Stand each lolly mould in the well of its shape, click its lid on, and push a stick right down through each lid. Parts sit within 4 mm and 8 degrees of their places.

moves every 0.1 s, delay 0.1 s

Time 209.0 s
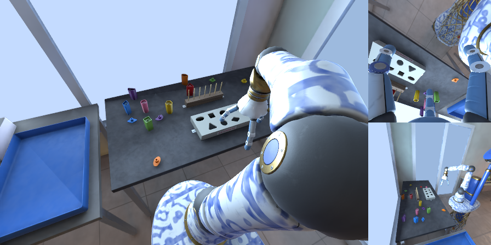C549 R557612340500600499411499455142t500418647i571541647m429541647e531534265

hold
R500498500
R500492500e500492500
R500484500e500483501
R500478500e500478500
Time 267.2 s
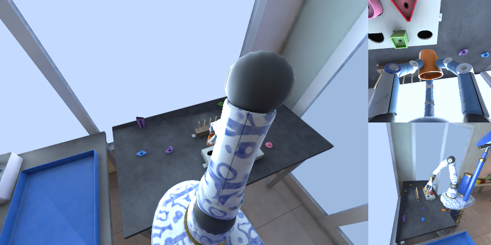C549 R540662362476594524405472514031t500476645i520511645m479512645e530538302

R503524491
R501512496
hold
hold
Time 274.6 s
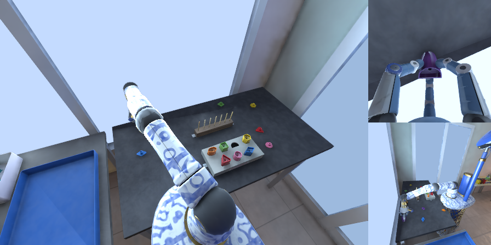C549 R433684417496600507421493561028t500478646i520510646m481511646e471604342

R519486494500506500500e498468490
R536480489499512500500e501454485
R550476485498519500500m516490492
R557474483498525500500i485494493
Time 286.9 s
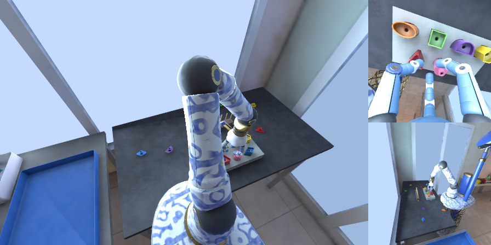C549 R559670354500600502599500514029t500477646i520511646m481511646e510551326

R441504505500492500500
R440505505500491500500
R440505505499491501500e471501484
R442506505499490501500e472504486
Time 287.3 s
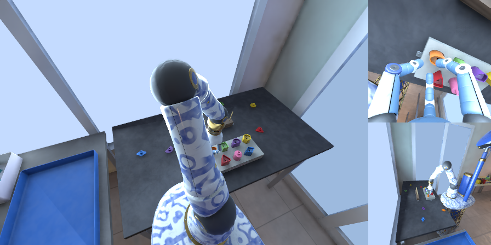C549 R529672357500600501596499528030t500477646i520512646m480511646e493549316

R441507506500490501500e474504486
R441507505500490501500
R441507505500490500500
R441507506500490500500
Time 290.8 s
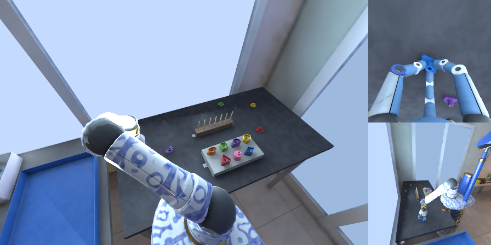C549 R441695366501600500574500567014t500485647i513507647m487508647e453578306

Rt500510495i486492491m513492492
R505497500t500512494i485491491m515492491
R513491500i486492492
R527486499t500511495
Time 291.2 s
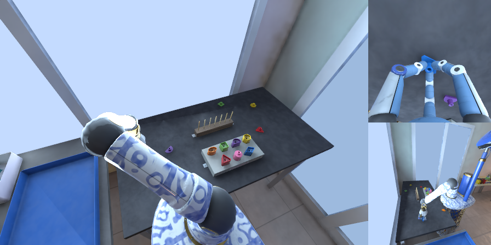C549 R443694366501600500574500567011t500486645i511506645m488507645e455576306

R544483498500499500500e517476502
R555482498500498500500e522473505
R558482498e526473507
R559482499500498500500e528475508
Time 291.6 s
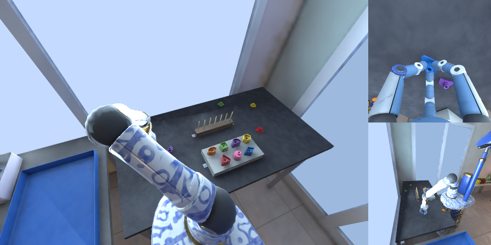C549 R462687365500600500573500568011t500486646i511506646m488507645e464565308

R559482499e529477507
R559482498499498499500
R559482498499497499500
R559482499500497499500
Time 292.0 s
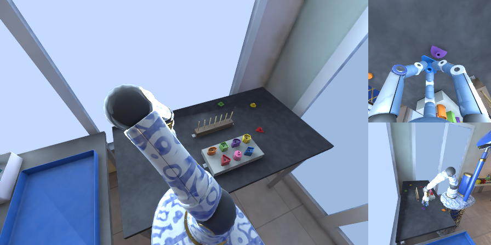C549 R485680364499600500572500570011t500486646i511506646m488507645e475557311

R560483499500498499500
R560484498499498499500
R560485498499497499500
R560486498i487491492m513491492
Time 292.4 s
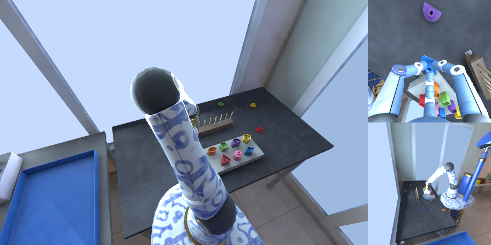C549 R514672362499600500568501573011t500486646i511506646m488507645e493548314

R560487498500498499500e525495508
R561487498500497499500e524498510
R560489499
R560491498500498499500
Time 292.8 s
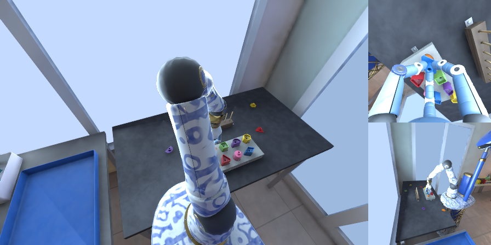C549 R541666361499600500566500575011t500486646i512506645m488507645e505547318

R561493498500498499500
R560496498500498499500
R561500498500498499500
R558505499
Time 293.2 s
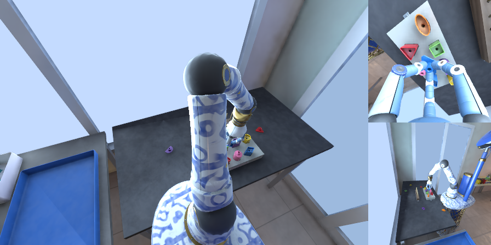C549 R568664360500600500563500577011t500486646i512506645m488507645e519550325

R553511498500499500500
R542515499
R528516499
R514512500
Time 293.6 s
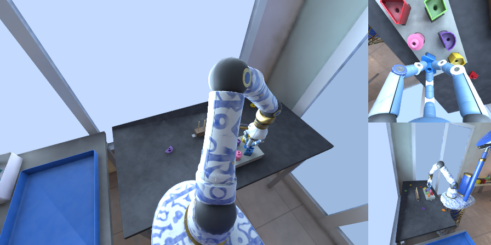C549 R589669359499600499562501578011t500486646i512506645m488507645e532557333

R505505500
hold
hold
hold
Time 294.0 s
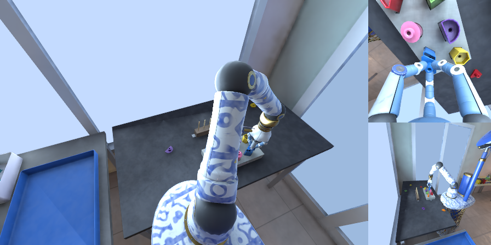C549 R591671359500600500562500578011t500486646i512506645m488507645e533558334

R499503501498502499500
R499507501497503499500t500511494i487492493m513491492e494510510
R499510501498502500500
R499511501499501500500
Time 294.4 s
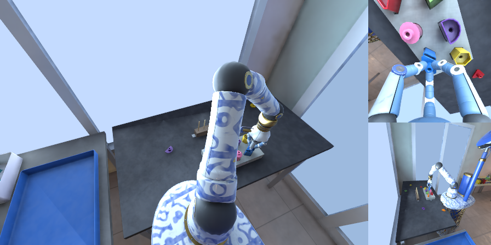C549 R591673359500600497564502577011t500486646i512506646m488506645e532560336

R500510500
R500510500
R500511500
R500514500i486492492m514493492
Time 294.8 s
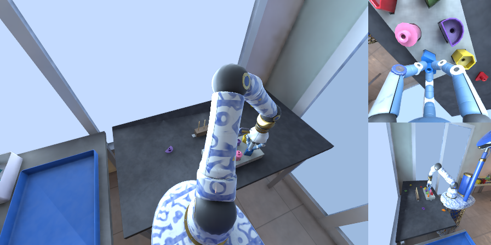C549 R591677360501600497565502576011t500486645i511506645m488506645e533562339

R500514500
R500514500
hold
hold
R500507500t500505498i493496497m507496497
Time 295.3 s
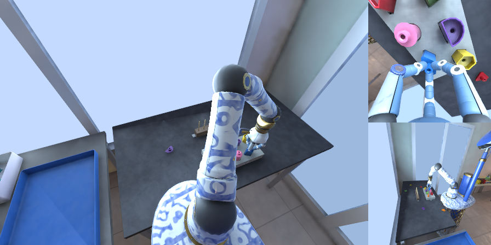C549 R591677360500600497565502576011t500486645i511506644m488506644e533562339

R500500500t500499500i499500500m501500500
R500499500i501500500m499500500
Rt500499500i501501500m499501500
Rt500499500i501501500m498501500
R499498500t500498500i502501500m498501500
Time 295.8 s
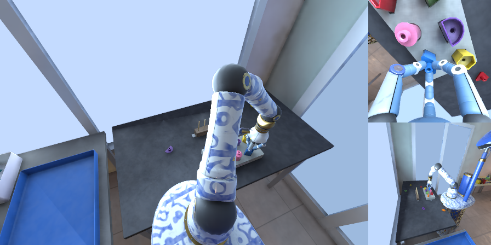C549 R591676359500600496565502576015t500483645i513507645m486507645e532562338

R497489500t500496500i503502500m497502500
R492480501500501500500t500498500
R472483502500503500500
R451492504500505500500t500499501i503502501m498502501
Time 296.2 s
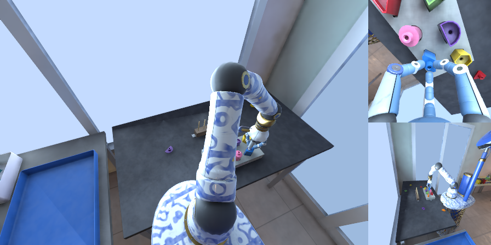C549 R588671360500600497566502575021t500480645i515508645m484509645e527557334

R440497505500506500500t500497501i504502501m497502501
R439500506500507500500t500497501i504503501m497502501e460491488
R439502506500509500500e460495488
R439504505500509501500e463496487
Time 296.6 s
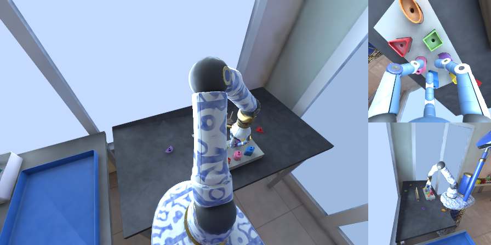C549 R562670362501600497573501568028t500478646i519511646m481511646e509553328

R438505505501510501500t500499500
R438506506501510500500
R439507506501510500500
R439508505501510501500
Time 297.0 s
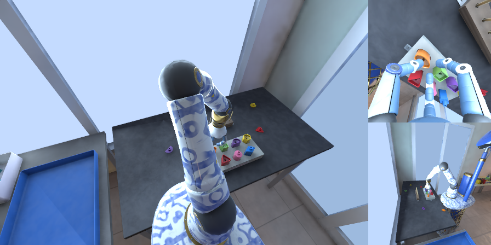C549 R535672365501600498582500557030t500477646i520512646m480511646e494553322

R439509505501510501500
R439511505501509501500
R440513505500508501500e466515490
R442515505500508500500
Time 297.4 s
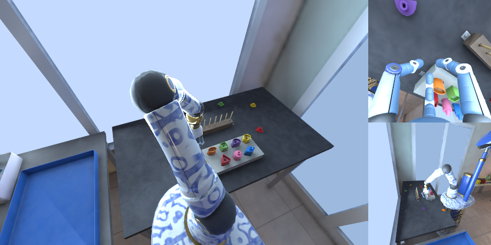C549 R508677368501600499590500544030t500477646i520512646m480511646e479557317

R446518505501507500500
R452520504501505501500
R465519504
R478516503
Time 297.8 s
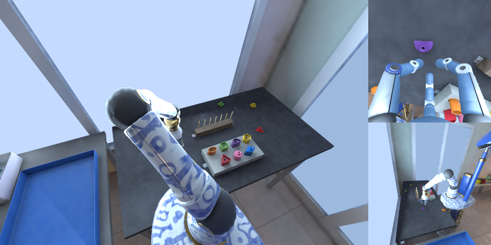C549 R487684370501600500593499536030t500477646i520512646m480511646e469564314

R490509501
hold
hold
hold
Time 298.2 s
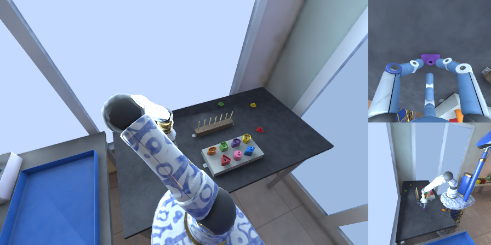C549 R481688370500600500593500536030t500477646i520512646m480511646e466567315

R501508501
R501516501
R501516501500501500500
R501512501
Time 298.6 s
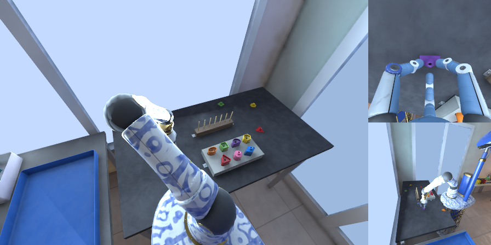C549 R481693371500600500593500536030t500477646i520512646m480511646e466570318

R501507500
hold
R500500500
hold
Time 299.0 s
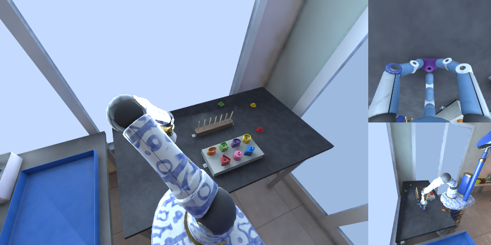C549 R482695371500600500594500535030t500477646i520512646m480511646e466571319

R500500500t500502500i499499500m501499500
Rt500508500i494496500m506497500
Rt500511500i491494500m510495500
Rt500506500i495497500m505498500
Rt500503499i495497498m505497498
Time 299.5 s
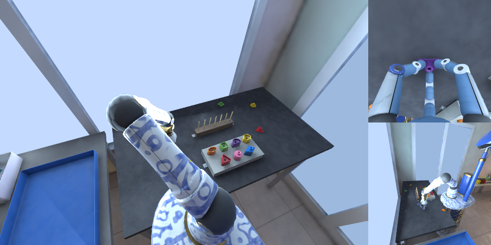C549 R482695371500600500594500535015t500485646i514508647m486508647e466571319

Rt500507496i489494494m510494494
Rt500512494i484491491m515491491
Ri486492491
R500498500500499500500i486493492
